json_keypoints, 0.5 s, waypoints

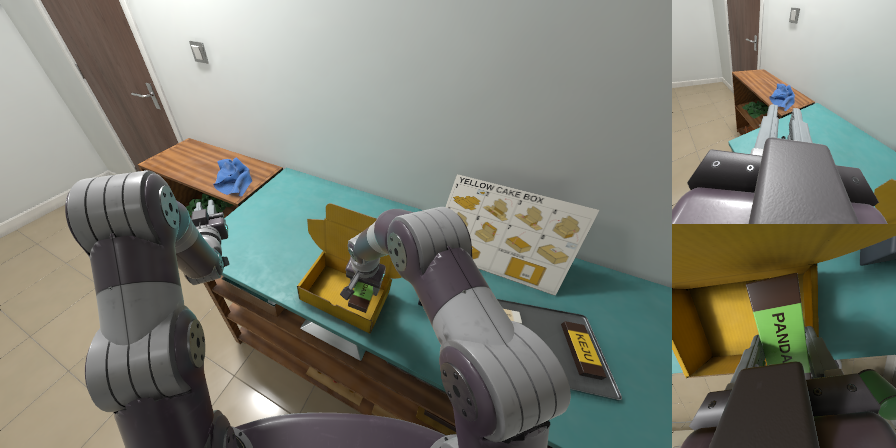R 500 -69 924, 19 -9 -98, -38 -93 1, 55. L 584 366 1141, 93 35 -9, 35 -94 0, 19. Base. Camera 26 4 1626, 72 2 -69, 3 -100 0
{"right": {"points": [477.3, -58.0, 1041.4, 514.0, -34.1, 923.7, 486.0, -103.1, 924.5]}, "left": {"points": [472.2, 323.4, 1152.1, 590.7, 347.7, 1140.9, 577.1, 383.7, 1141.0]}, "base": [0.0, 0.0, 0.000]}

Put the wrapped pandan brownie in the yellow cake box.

{"right": {"points": [536.1, 40.6, 1037.2, 573.3, 59.4, 920.0, 544.7, 0.4, 919.8]}, "left": {"points": [472.6, 324.4, 1151.6, 591.2, 348.5, 1140.5, 577.6, 384.6, 1140.6]}}
